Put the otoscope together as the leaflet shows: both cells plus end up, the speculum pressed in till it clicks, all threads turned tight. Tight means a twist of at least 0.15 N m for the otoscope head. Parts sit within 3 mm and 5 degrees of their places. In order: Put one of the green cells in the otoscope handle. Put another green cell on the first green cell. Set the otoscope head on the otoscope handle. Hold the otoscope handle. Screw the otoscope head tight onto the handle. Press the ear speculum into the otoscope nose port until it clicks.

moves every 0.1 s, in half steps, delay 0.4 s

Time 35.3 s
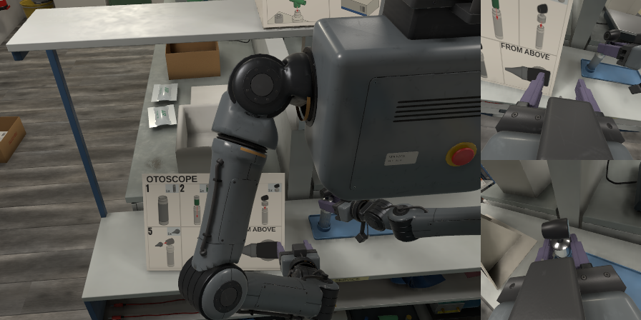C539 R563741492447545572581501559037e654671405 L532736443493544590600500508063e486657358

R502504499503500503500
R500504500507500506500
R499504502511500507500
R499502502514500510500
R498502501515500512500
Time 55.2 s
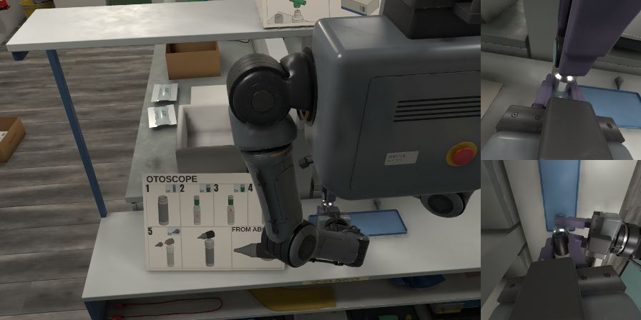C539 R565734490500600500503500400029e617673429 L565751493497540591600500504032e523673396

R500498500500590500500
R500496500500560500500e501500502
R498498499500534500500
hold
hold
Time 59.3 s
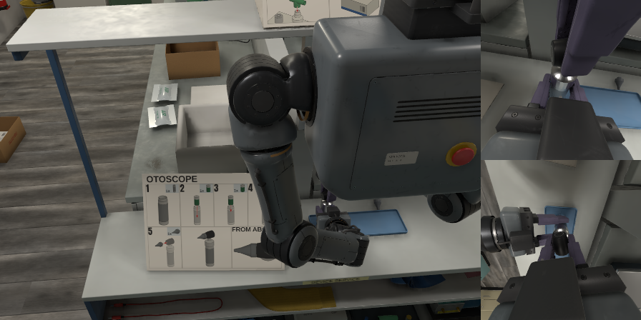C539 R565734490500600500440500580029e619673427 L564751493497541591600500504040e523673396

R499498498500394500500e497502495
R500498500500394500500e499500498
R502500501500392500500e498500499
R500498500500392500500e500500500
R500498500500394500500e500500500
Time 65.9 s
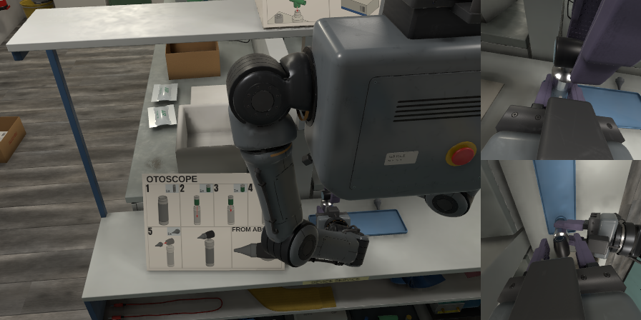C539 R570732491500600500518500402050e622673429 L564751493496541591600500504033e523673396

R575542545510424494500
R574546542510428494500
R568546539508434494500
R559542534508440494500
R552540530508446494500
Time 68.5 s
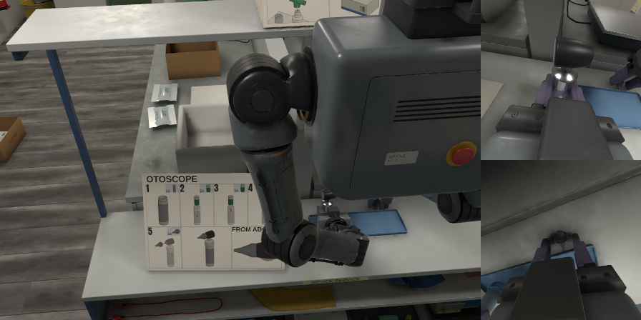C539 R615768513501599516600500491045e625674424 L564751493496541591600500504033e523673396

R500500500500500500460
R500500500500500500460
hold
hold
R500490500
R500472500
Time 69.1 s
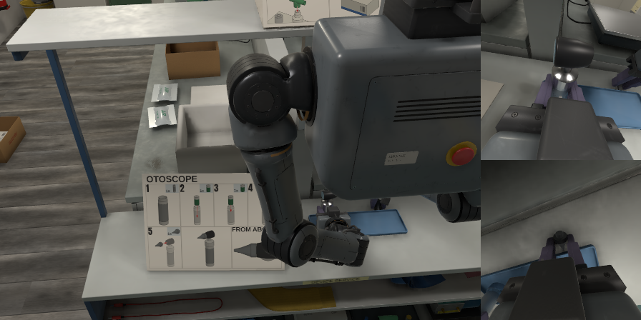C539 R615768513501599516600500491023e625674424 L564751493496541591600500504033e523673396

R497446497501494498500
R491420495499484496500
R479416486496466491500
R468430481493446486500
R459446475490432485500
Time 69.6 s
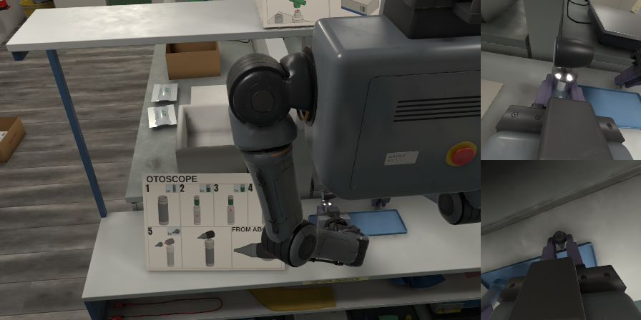C539 R615762513501599516600500493023e626675421 L564751493496541591600500504033e523673396

R456452472490424485500
R454458471490424485500
R454464471488424484500
R456468472487424486500
R456474472485424488500
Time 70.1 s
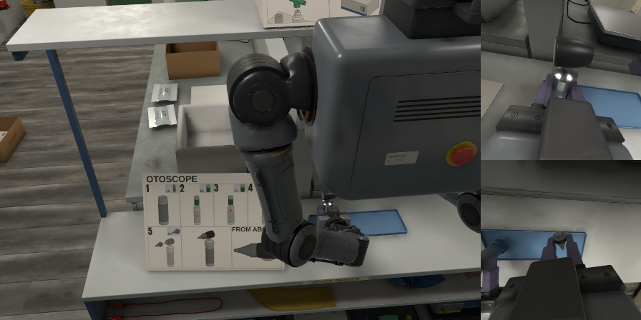C539 R604742506507599512585488551023e637674418 L564751493496541591600500504033e523673396

R457482474485430488500
R461486477486436490500
R466490479488442493500
R470492480489450493500
R472494482489456493500
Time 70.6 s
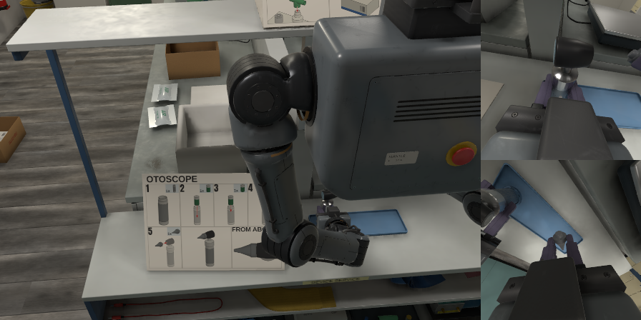C539 R593735499513599507537489592023e639674422 L564751493496541591600500504033e523673396

R471494484491462495500
R466496487492474498500
R461500492496488499500
R464502495
R476500496
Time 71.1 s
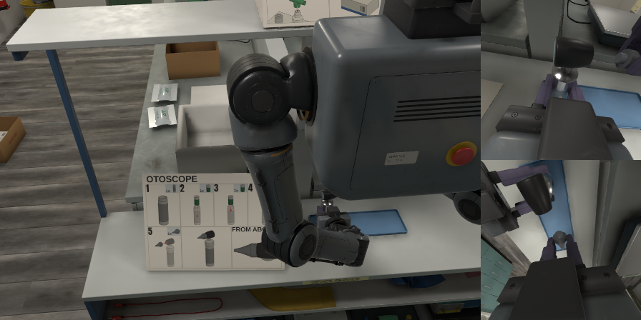C539 R585733493517599503490498599023e634674424 L564751493496541591600500504033e523673396

R488500497
R496500501
hold
hold
R500500500
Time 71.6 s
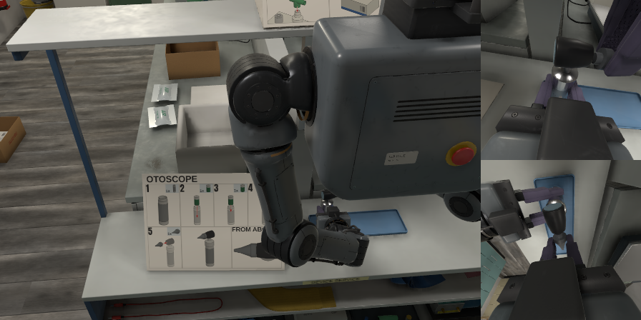C539 R577733492517598503485500599023e630674427 L564751493496541591600500504033e523673396

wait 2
R498500499
R496498499
R492498500
R492498500
R492500500
R490500497
hold
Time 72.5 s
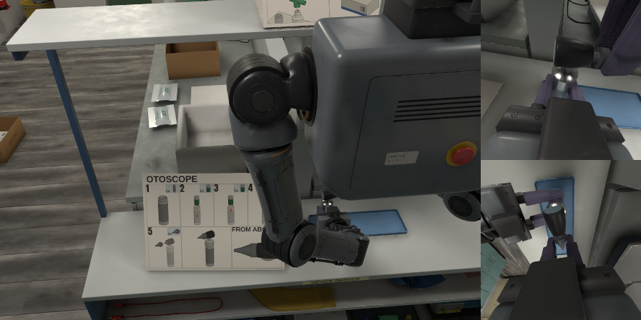C539 R576733492517598503485500599023e630674427 L564751493496541591600500504033e523673396

hold
hold
R494500498 L504498501499500502500
R490500499 L506498502499500504500
R486500498 L512498503500500506500
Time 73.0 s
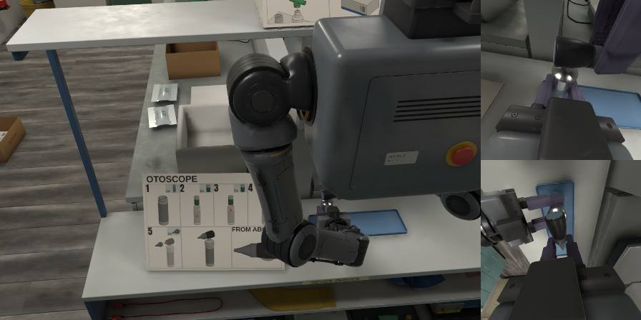C539 R574733491517598503485500599023e629674428 L564751493496541591600500504033e523673396

R484500498 L515498504500502508500
R482498497 L518496503
R478498496 L520496503498502508500
R478498496
hold
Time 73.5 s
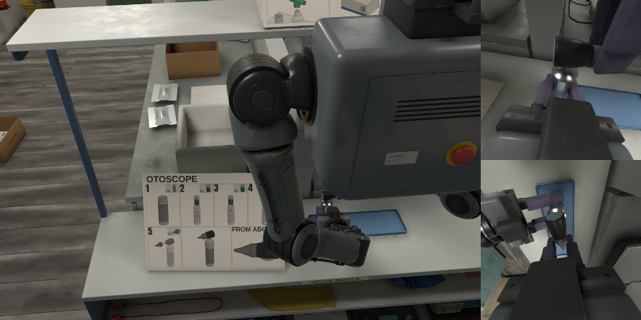C539 R574733491519598503485500599023e629674429 L564752493495541591600501505033e524672397

R486498498 L516492502501504504500
R494498498 L512492501502504501500
R500498500 L506494500502504499500
R504498501 L500494500501502496500
R504500501
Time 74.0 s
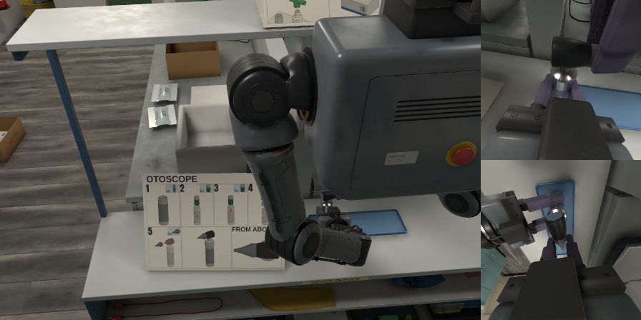C539 R573733491520598503485500599023e629674430 L564752493494541591600502505034e524672397

L496498501
hold
hold
R502506501 L498504499
R500510500 L500508500502500501500
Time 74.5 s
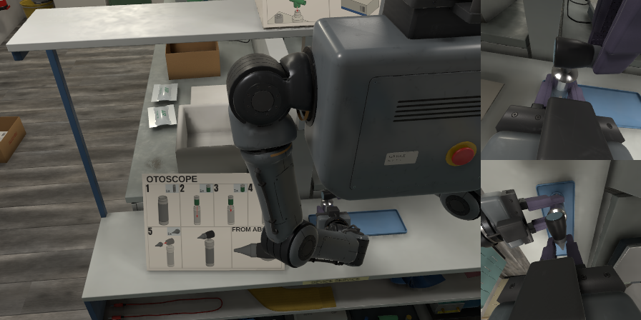C539 R574733491517599503485500599023e629674428 L564751493497541591600500504033e523673396

R500510500 L502508501
R500508500500500500521 L502506501501500498523
hold
hold
hold
hold
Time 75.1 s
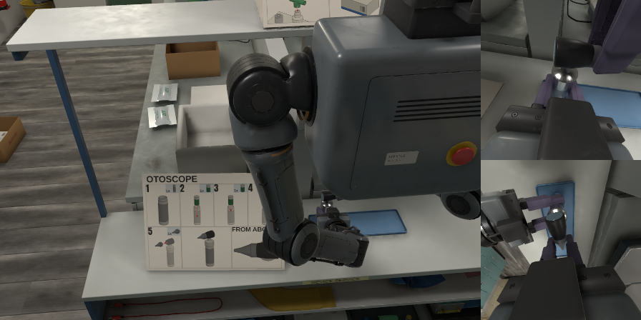C539 R574734492517598503485500599023e629674428 L564753493496541591600500504033e524672397

hold
R499496502 L499500496
R500484500 L501496482
R501466498 L502492463
R504444493499500504500 L502484438
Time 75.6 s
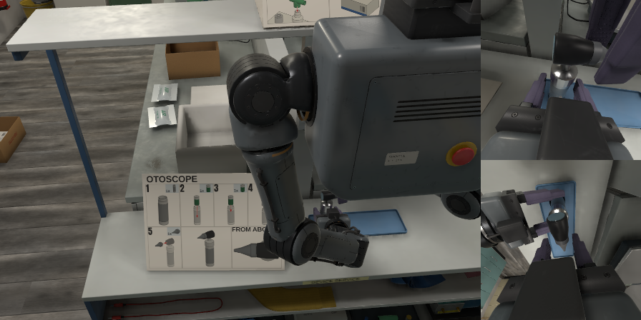C539 R574735491517598503485500599044e629674429 L565753493497541591600500504056e524673397

R509430490498500508500 L503478420
R517432484496500514500 L503476418
R522444481498500516500 L502474430
R524458481498500514500 L502476447e483492462
R519470482497500512500 L503480459e486494474
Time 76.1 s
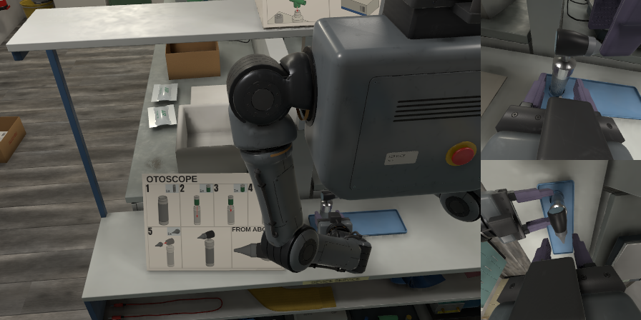C539 R575725491515599503485500599044e627674423 L565750483497541591600500504056e521671386

R513482489497500510500 L500486475
R510490494498500506500 L500494485
R505496497 L499496496
hold
hold
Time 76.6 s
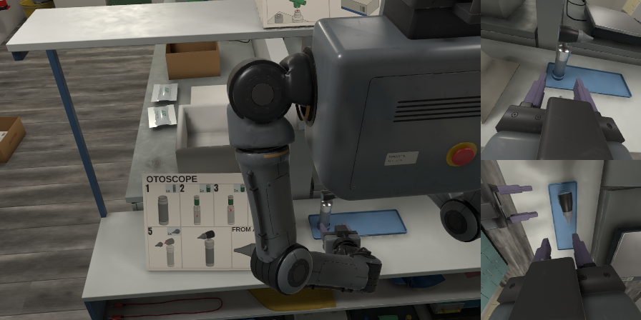C539 R580713486502600500485500599044e622674409 L566744467497541591600500504056e516669376

hold
hold
L500500500
hold
hold
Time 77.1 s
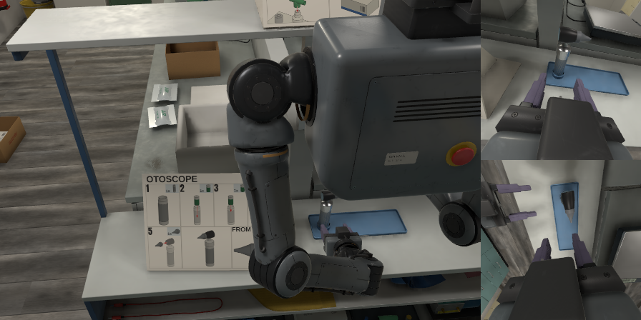C539 R581712485500600500484500599044e621674408 L565744466497541591600500504056e516669375

hold
hold
hold
hold
hold
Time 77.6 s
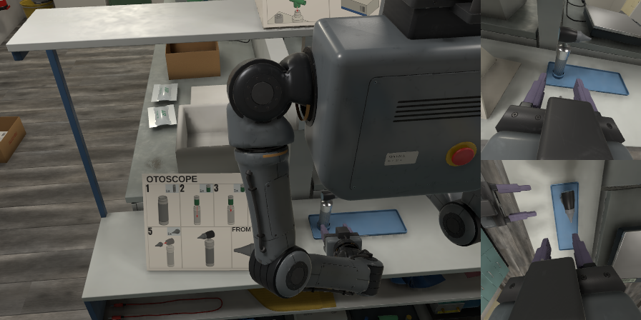C539 R581712485500600500484500599044e621674408 L565744466497541591600500504056e516669375

done
